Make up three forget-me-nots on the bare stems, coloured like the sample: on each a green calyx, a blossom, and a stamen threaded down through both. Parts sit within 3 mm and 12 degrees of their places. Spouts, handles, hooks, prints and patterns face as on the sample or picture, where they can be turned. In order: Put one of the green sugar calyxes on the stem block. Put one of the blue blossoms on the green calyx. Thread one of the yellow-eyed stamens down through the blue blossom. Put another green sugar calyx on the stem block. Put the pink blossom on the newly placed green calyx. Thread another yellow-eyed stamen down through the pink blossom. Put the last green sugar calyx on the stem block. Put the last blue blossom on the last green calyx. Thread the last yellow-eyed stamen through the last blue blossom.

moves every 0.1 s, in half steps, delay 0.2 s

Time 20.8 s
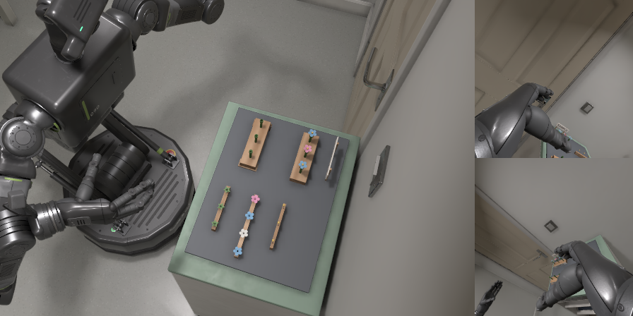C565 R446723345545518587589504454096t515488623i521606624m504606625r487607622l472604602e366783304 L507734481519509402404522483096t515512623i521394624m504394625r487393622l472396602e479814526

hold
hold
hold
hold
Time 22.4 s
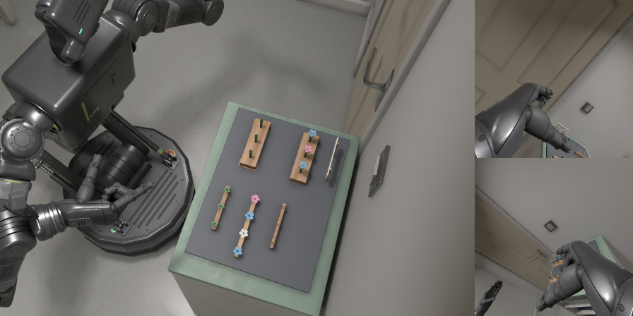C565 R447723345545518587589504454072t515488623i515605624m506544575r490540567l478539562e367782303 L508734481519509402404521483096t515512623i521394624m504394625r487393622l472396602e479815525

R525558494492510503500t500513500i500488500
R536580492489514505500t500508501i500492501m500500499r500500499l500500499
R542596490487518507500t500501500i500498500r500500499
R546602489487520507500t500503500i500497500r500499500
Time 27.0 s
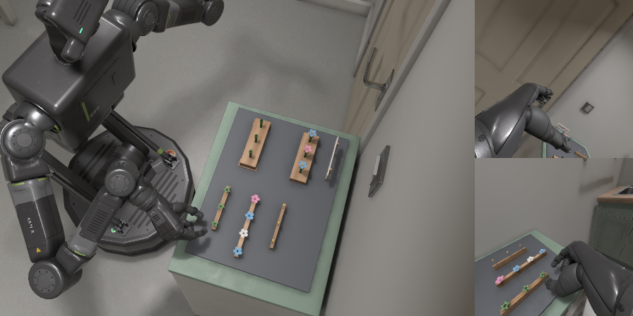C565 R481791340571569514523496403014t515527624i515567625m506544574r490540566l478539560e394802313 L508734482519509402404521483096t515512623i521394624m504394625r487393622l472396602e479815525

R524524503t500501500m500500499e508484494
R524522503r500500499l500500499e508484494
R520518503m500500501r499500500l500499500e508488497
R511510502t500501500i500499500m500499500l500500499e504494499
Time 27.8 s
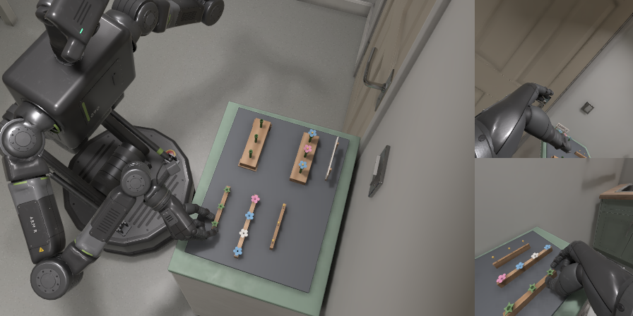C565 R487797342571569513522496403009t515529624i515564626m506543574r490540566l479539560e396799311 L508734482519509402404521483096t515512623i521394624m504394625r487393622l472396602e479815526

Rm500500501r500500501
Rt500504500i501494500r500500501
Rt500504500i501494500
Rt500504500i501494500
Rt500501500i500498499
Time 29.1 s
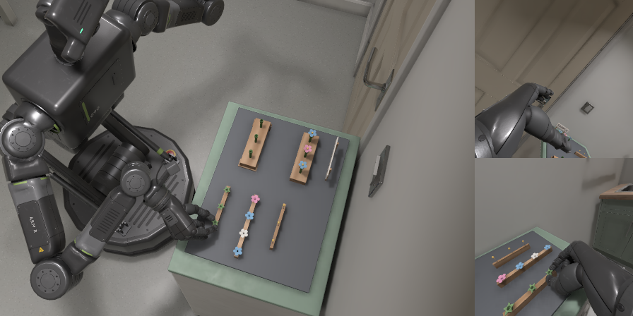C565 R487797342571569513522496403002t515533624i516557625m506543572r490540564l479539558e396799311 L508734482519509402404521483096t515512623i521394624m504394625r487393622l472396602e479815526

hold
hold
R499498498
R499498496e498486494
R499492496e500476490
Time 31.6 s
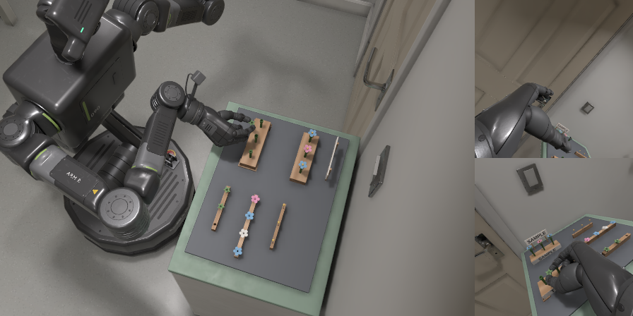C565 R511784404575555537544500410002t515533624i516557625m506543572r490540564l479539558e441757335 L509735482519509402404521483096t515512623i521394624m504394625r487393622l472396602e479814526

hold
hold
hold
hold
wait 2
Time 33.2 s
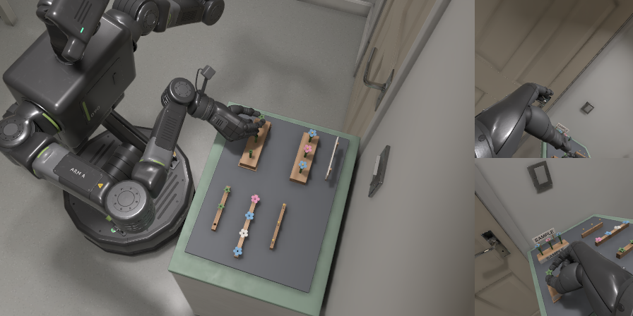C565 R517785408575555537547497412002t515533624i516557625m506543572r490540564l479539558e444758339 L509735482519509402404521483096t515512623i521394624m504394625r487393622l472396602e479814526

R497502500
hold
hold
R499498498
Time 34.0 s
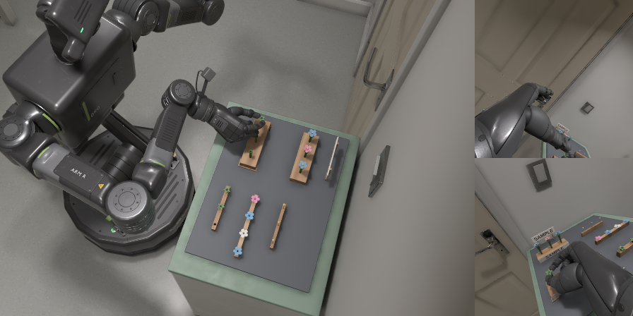C565 R517787408575555537547497412002t515533624i516557625m506543572r490540564l479539558e445759339 L508734482519509402404521483096t515512623i521394624m504394625r487393622l472396602e479814526

R497504500t500501500i500499500
Rt500499500i500501500
Rt500498500i500502500
Rt500497500i500503500
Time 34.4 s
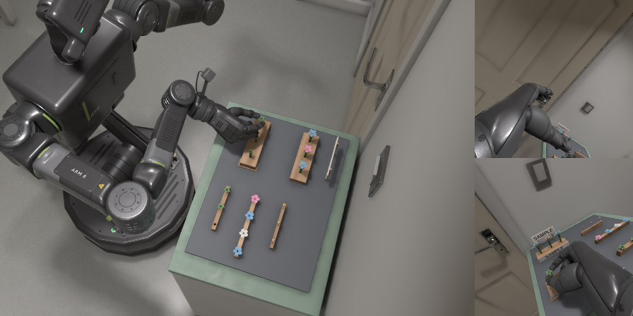C565 R517787408575555537547497412002t515533624i516557625m506543572r490540564l479539558e445759339 L509734482519509402404521483096t515512623i521394624m504394625r487393622l472396602e479814526

Rt500496500i499506500
R499498498t500499500m500500501r500500501l500500501
hold
Rm500500502r500500501
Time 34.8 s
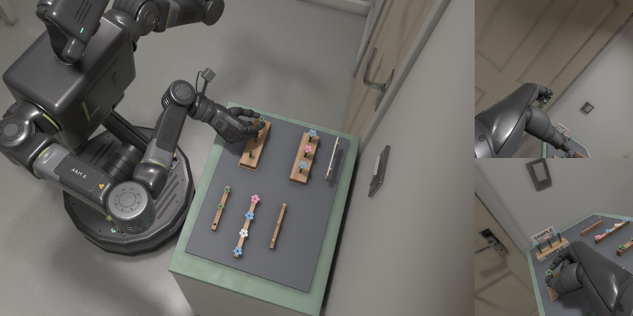C565 R517787408575555537547497412007t515530625i516560625m506543572r490540564l479539558e445759339 L508734482519509402404521483096t515512623i521394624m504394625r487393622l472396602e479814526

Ri500501500r500500501
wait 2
R488490494
R481482487t500497500i500503500
R474478467498500501500t500492500i500508500
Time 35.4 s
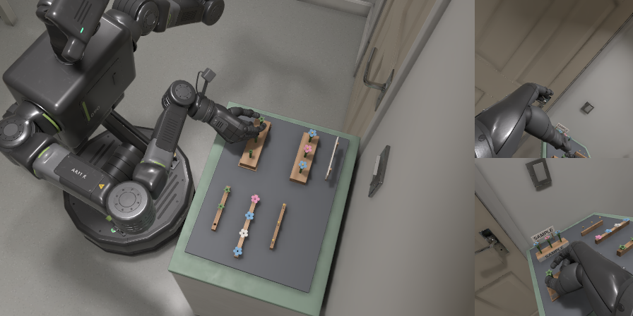C565 R518788408575555537547497412009t515530625i515563625m506544575r490540566l479539559e445759339 L509734482519509402404521483096t515512623i521394624m504394625r487393622l472396602e479814526

R474482447497502502500t500493500
R475492417496502505500
R478500397497504507500
R479506385497504507500
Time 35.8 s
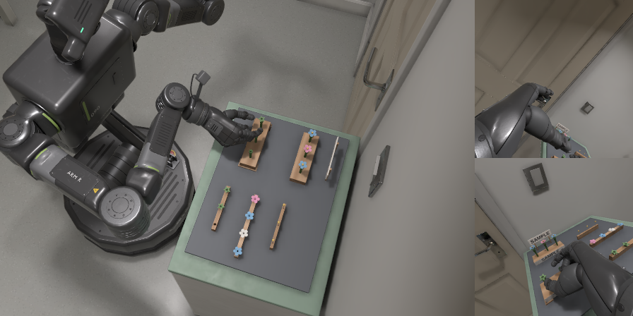C565 R514785403574556537546496411018t515524625i516570625m506544575r490540566l479539559e441757334 L508734482519509402404521483096t515512623i521394624m504394625r487393622l472396602e479814526

R479508385497504507500
R479512385496504508500
R480514386497504510500
R479516385497504510500
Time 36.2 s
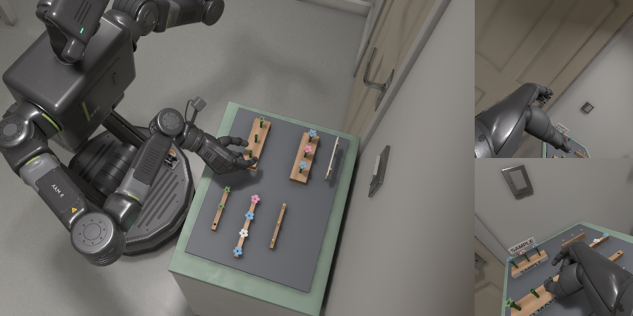C565 R510786382573560534544497410020t515522624i515571625m506544575r490540566l479539559e427757320 L508734481519509402404521483096t515512623i521394624m504394625r487393622l472396602e479814526

R480516386496504508500
R481516391496504508500
R483516401497504507500
R486512426499502506500e447498481
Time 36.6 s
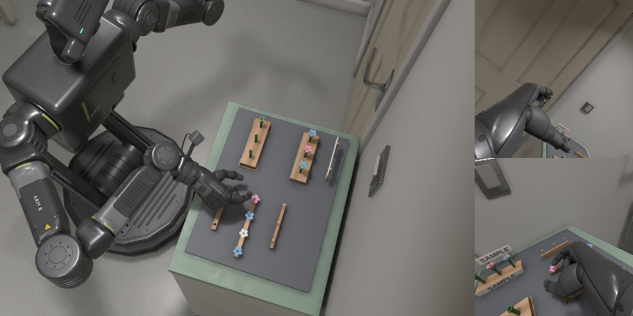C565 R506789360570565530542497409020t515522625i515571625m506544575r490540566l479539559e411758309 L508734482519509402404521483096t515512623i521394624m504394625r487393622l472396602e479815525

R492508451
R495502476498500501500
hold
hold
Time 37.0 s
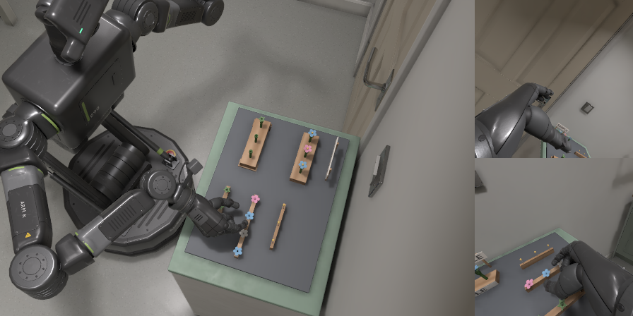C565 R504792345568568529541498409020t515522625i515571625m506544575r490540566l479539559e400758305 L508734481519509402404521483096t515512623i521394624m504394625r487393622l472396602e479815525

hold
hold
R504504502t500503500i500499500
R511510505m500500498r500500499l500500499
R517518507t500502500m499500500r500501500l500500501
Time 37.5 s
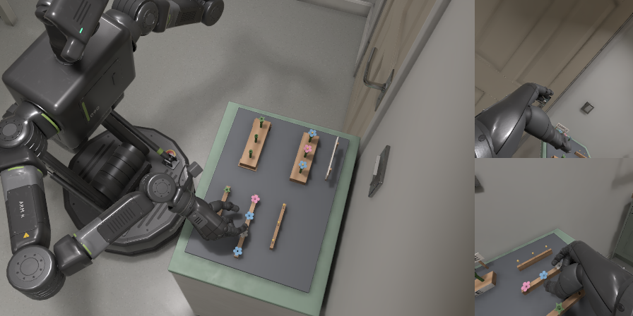C565 R504792344568568528541497409020t515522625i515571625m506544575r490540566l479539559e399758305 L508734482519509402404521483096t515512623i521394624m504394625r487393622l472396602e479815525

R521520509t500502500i500498500m500500499r500500499l500500499
R519520509t500499500m500500501r500500501l500500501
R515518507t500499500
R507508503
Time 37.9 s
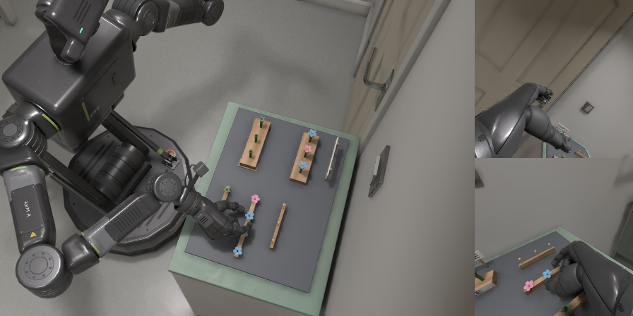C565 R508796345568568528541497409016t515525625i516570625m506543574r490540565l478539559e403760306 L509734482519509402404521483096t515512623i521394624m504394625r487393622l472396602e479815525

R503502500i499500500
hold
R497498500500498500500t500503500i500498500
Rt500505500i500495500
Rt500505500
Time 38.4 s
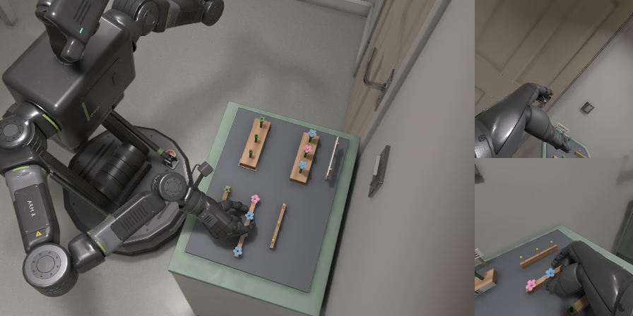C565 R509797346568568528541497409017t515524625i515569625m506543574r490540566l478539560e405761307 L509734482519509402404521483096t515512623i521394624m504394625r487393622l472396602e479815525

Rt500505500i500495500
R499498498t500505500i500495500
Rt500502500i501495500
Rt500502499i500497499m500500499r500500499l501500499
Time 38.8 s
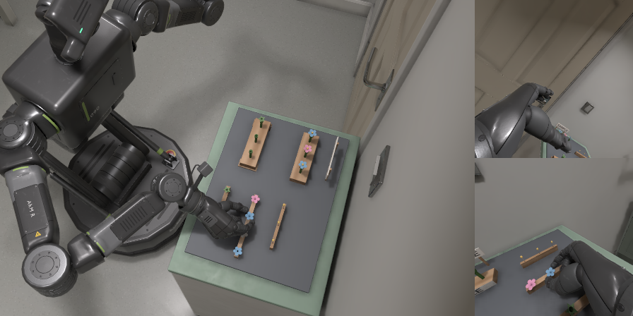C565 R509797346567568529542497409010t515529625i515565625m506543574r490540566l478539560e405761307 L509734482519509402404521483096t515512623i521394624m504394625r487393622l472396602e479815525

Ri500498499m500500498r500500498
Ri500499499l500500498
Rm500500498r500500498
hold
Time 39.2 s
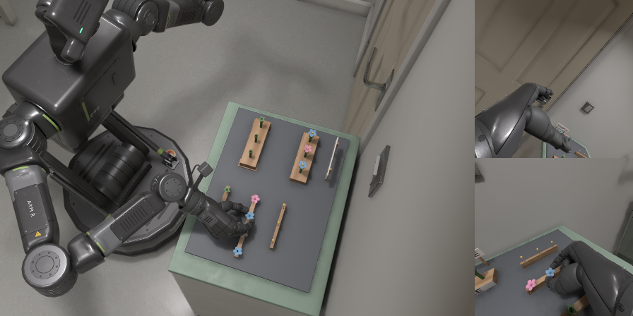C565 R509797346567568529542497409009t515529625i515563626m506544573r490540565l479539559e405761307 L509734482519509402404521483096t515512623i521394624m504394625r487393622l472396602e479815525

hold
hold
hold
R498496501
R498490501
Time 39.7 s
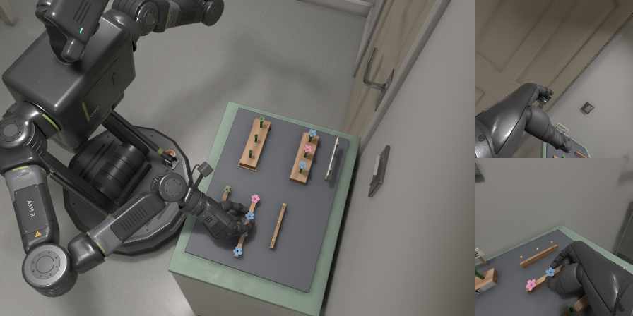C565 R509797346567568529542497409009t515530624i515564625m506544572r490540564l478539558e405761307 L509734482519509402404521483096t515512623i521394624m504394625r487393622l472396602e479815525

R497482502
R498470504
R498460511
R499456540502498499500
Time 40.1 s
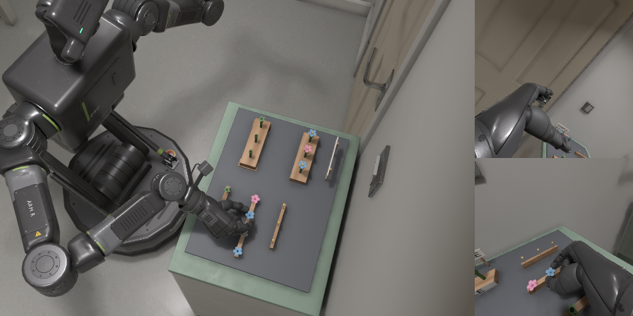C565 R509796347567568529542497409009t515530624i515564625m506544572r490540564l478539558e405761307 L509735482519509402404521483096t515512623i521394624m504394625r487393622l472396602e479815525

R501462570502496499500
R504468598502492499500e559474531
R504474613502492499500
R503478618500492497500
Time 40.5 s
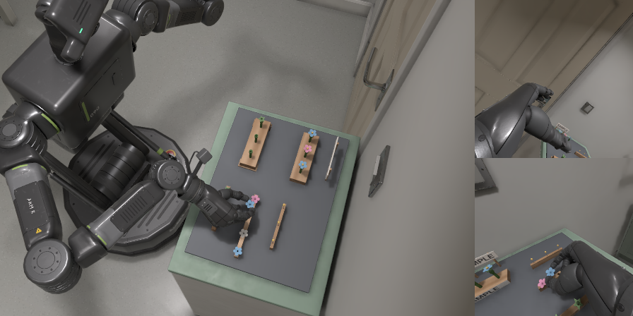C565 R509789353567568530543497410009t515530624i515564625m506544572r490540564l478539558e409757308 L508734481519509402404521483096t515512623i521394624m504394625r487393622l472396602e479815525

R502480619500492497500
R503482618502492499500
R502484616502490499500
R504488613502490499500
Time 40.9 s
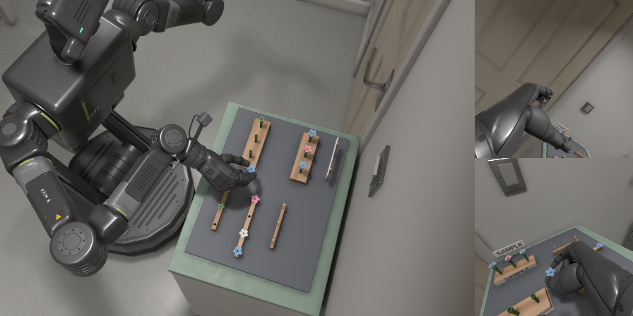C565 R510785376567567534547497412009t515530624i515564625m506544572r490540564l478539558e423753317 L509735482519509402404521483096t515512623i521394624m504394625r487393622l472396602e479815525

R502490602502492499500
R502492575502496499500
R499494550502496499500
R499496523
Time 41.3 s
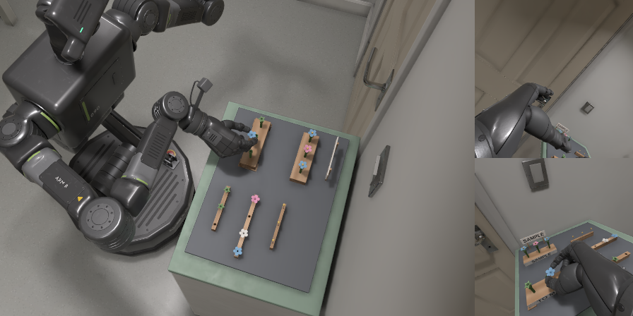C565 R511782398565566538552498415009t515530624i515564625m506544572r490540564l478539558e436751329 L509735482519509402404521483096t515512623i521394624m504394625r487393622l472396602e479815525

hold
hold
hold
hold
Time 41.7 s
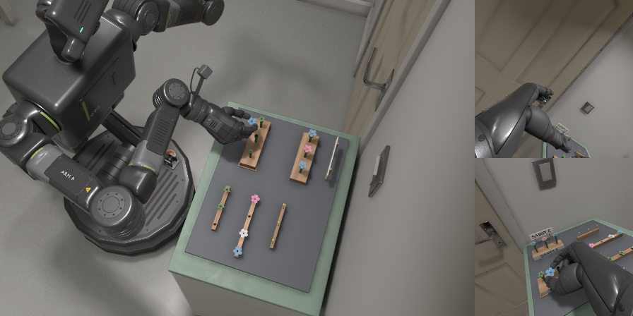C565 R511782405564566539554498416009t515530624i515564625m506544572r490540564l478539558e440751334 L508734481519509402404521483096t515512623i521394624m504394625r487393622l472396602e479814525

R508498504
R517500510
R527500517502498499500
R530500521
R523502515
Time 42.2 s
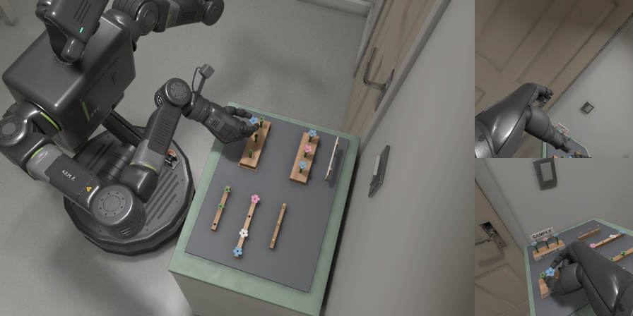C565 R513782405564566540554498416009t515530624i515564625m506544572r490540564l478539558e440751335 L508734481519509402404521483096t515512623i521394624m504394625r487393622l472396602e479814525

R514504510502500499500
R504506502
R500508500
R497508500
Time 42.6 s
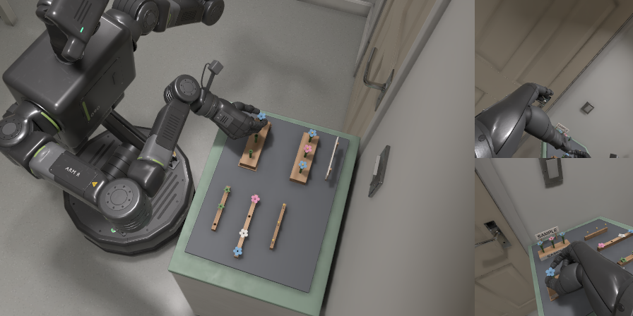C565 R518783409564565541554499416009t515530624i515564625m506544572r490540564l478539558e443752338 L509735482519509402404521483096t515512623i521394624m504394625r487393622l472396602e479814525

R497508500
hold
hold
hold
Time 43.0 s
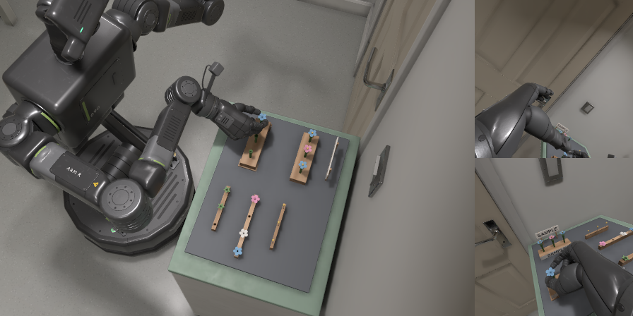C565 R518784409565565541554499416009t515530624i515564625m506544572r490540564l478539558e443753338 L508734481519509402404521483096t515512623i521394624m504394625r487393622l472396602e479814525

R499502498
R499504498t500501500
Ri500499500
R497500500t500499500i500501500
Rt500499500i500502500
